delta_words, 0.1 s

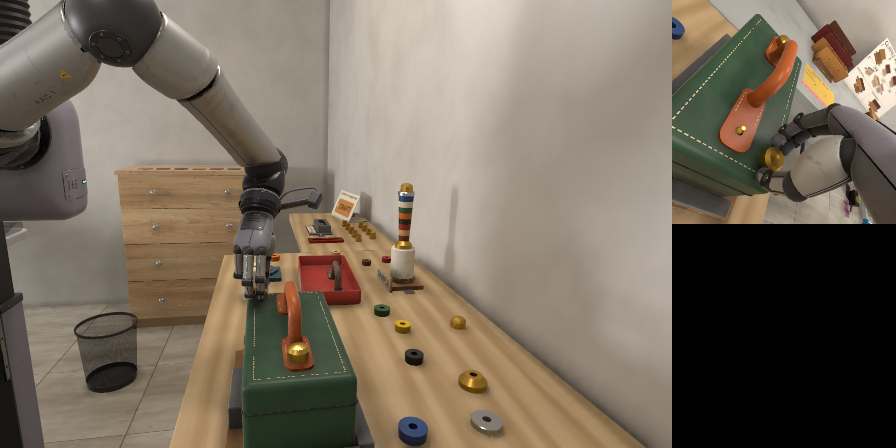R -110 230 584, -1 100 0, -7 0 -100, 25, tips 13 21 104, 20 60 105, 5 59 105, -8 34 55. Base. Camera 1168, 0 21 98, 100 -2 0

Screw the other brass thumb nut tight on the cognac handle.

R down 3 tipaway 0 open 4t500497500i500501500m500501500r500500501 B500500500
